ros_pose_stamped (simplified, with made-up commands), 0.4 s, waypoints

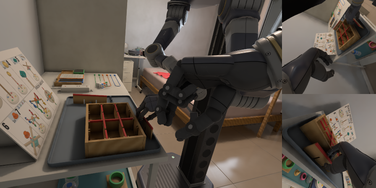R 342 155 830, 26 -45 -86, 96 8 26, 15, tips 15 32 125, 24 61 126, 6 62 126, -10 40 66, -21 39 59. L 422 501 1023, 50 0 -87, -29 94 -17, 20, tips 15 -29 124, 24 -64 125, 7 -65 125, -10 -40 66, -21 -39 60. Base. Camera 545 689 1150, -30 -89 -35, -96 28 10
right_pose: {position: {x: 0.3421, y: 0.1547, z: 0.8296}, orientation: {x: 0.676, y: 0.686, z: -0.069, w: 0.259}}
right_gripper: {position: 0.0147}
right_thumb: {thumb_x: 0.0150, thumb_y: 0.0320, thumb_z: 0.1247}
right_index: {index_x: 0.0238, index_y: 0.0614, index_z: 0.1256}
right_middle: {middle_x: 0.0064, middle_y: 0.0619, middle_z: 0.1255}
right_ring: {ring_x: -0.0099, ring_y: 0.0403, ring_z: 0.0661}
right_little: {little_x: -0.0210, little_y: 0.0390, little_z: 0.0593}
left_pose: {position: {x: 0.4218, y: 0.5006, z: 1.0230}, orientation: {x: -0.165, y: 0.952, z: -0.043, w: 0.254}}
left_gripper: {position: 0.0203}
left_thumb: {thumb_x: 0.0150, thumb_y: -0.0290, thumb_z: 0.1240}
left_index: {index_x: 0.0236, index_y: -0.0639, index_z: 0.1254}
left_middle: {middle_x: 0.0066, middle_y: -0.0647, middle_z: 0.1254}
left_ring: {ring_x: -0.0103, ring_y: -0.0398, ring_z: 0.0659}
left_little: {little_x: -0.0213, little_y: -0.0389, little_z: 0.0595}
base: {forward: 0.0000, left: 0.0000, turn_left: 0.000}

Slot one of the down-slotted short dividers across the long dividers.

right_pose: {position: {x: 0.3421, y: 0.1547, z: 0.8298}, orientation: {x: 0.676, y: 0.687, z: -0.069, w: 0.259}}
right_gripper: {position: 0.0004}
right_thumb: {thumb_x: 0.0150, thumb_y: 0.0400, thumb_z: 0.1248}
right_index: {index_x: 0.0239, index_y: 0.0532, index_z: 0.1257}
right_middle: {middle_x: 0.0064, middle_y: 0.0537, middle_z: 0.1256}
right_ring: {ring_x: -0.0099, ring_y: 0.0406, ring_z: 0.0661}
right_little: {little_x: -0.0210, little_y: 0.0392, little_z: 0.0595}
left_gripper: {position: 0.0204}
left_thumb: {thumb_x: 0.0150, thumb_y: -0.0281, thumb_z: 0.1240}
left_index: {index_x: 0.0236, index_y: -0.0640, index_z: 0.1254}
left_ring: {ring_x: -0.0104, ring_y: -0.0399, ring_z: 0.0661}
left_little: {little_x: -0.0215, little_y: -0.0393, little_z: 0.0591}
base: {forward: -0.0001, left: 0.0000, turn_left: 0.000}
